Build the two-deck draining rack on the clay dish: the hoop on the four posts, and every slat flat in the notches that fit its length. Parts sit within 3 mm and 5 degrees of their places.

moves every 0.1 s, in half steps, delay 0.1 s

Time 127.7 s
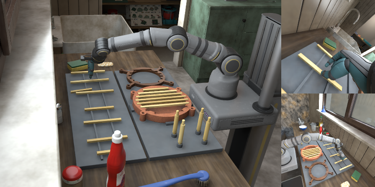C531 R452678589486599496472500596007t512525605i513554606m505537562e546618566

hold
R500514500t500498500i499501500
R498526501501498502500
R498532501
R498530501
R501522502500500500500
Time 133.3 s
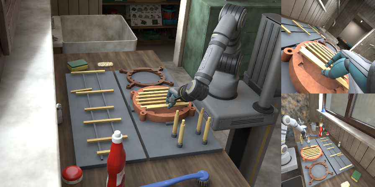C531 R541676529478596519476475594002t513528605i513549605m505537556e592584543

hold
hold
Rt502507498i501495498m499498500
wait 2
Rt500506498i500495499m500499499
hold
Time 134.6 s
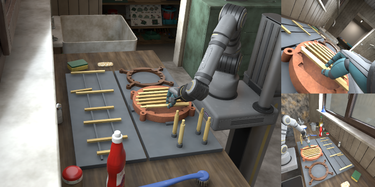C531 R541676529478596519476475594000t513529604i513550606m504535556e592584543

R495508503
R497512502
R498512504
R499510503
R498508501
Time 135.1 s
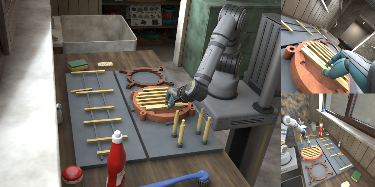C531 R541678529480596519472476593000t513529604i513550606m504535556e592585543

hold
R499502498
R500502500497500499500
R498502501492500498500
R498502504483500496500
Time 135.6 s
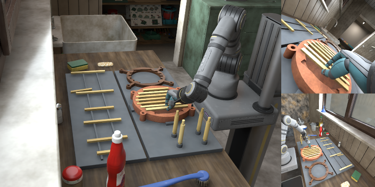C531 R541679529480596519472476593000t513529604i513550606m504535556e591585542

R497504507475500494500
R498504508472500494500
R499502506480498494500
hold
hold
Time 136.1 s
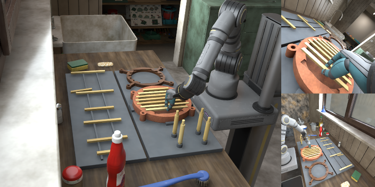C531 R541680529484599504471492595000t513529604i513550606m504535556e593582548

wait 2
Rt500503499i500497499m500500499
Rt500501500i500499500m500500499
Rt500499500i500501500m500500501
Rt500498500i500502500m500500501
Rt500498500i500502500
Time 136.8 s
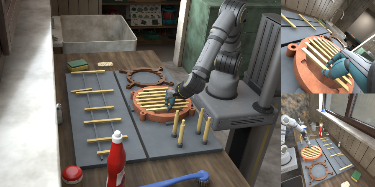C531 R541680529484599503471493595002t513528604i513551606m505535556e593582549

Rt500498500i499502500
Ri499503500
Ri500501499m500500502
Rm501500502
Rm500502504
Rm500501504
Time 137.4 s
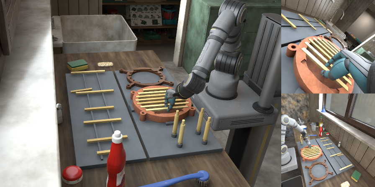C531 R541680529484599503471493595005t513526604i513554605m505535557e593582549

R498498501m500501503
R498496501i500499500m500500502
R498494501m500501501
R499488503m500501501
R499478503
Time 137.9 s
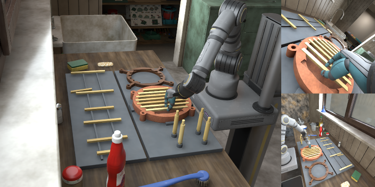C531 R541679529484599503471493595006t513526604i513553605m505536561e593582549

R489464502498502501500
R471452502
R443448503494502501500
R412452506492500503500
R388462506489500505500
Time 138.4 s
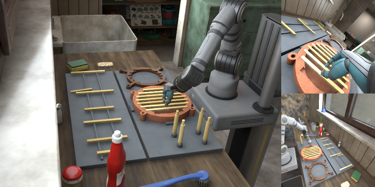C531 R537672529484599501472494596006t513526604i513553605m505537562e594580553

R376474504489500505500
R371484505489500505500
R369492506492500505500
R369498506492500505500
R369506506492500505500
